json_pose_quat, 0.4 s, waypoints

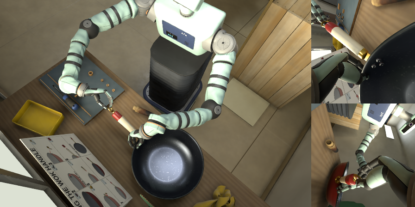R 637 -62 152, 30 84 -45, -80 48 36, 7, tips 12 29 104, 17 48 105, 3 50 105. L 701 139 82, 46 28 -84, -11 96 26, 0, tips 12 -34 103, 18 -43 105, 3 -43 103. Base. Camera 905 305 1070, -39 -20 -90, -55 83 6
{"right": {"position": [0.637, -0.062, 0.152], "rotation": [0.360, -0.336, 0.781, 0.385], "gripper": 0.007, "thumb": [0.012, 0.029, 0.104], "index": [0.017, 0.048, 0.105], "middle": [0.003, 0.050, 0.105]}, "left": {"position": [0.701, 0.139, 0.082], "rotation": [0.245, -0.023, 0.959, 0.140], "gripper": 0.000, "thumb": [0.012, -0.034, 0.103], "index": [0.018, -0.043, 0.105], "middle": [0.003, -0.043, 0.103]}, "base": [0.000, 0.000, 0.000]}

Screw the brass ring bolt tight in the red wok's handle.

{"right": {"position": [0.637, -0.080, 0.157], "rotation": [0.546, -0.551, 0.575, 0.260], "gripper": 0.015, "thumb": [0.013, 0.026, 0.104], "index": [0.018, 0.053, 0.105], "middle": [0.003, 0.053, 0.105]}, "left": {"position": [0.701, 0.139, 0.084], "rotation": [0.246, -0.028, 0.959, 0.139], "thumb": [0.019, -0.075, 0.072], "index": [0.015, -0.017, 0.086], "middle": [0.005, -0.022, 0.086]}, "base": [0.000, 0.000, 0.001]}
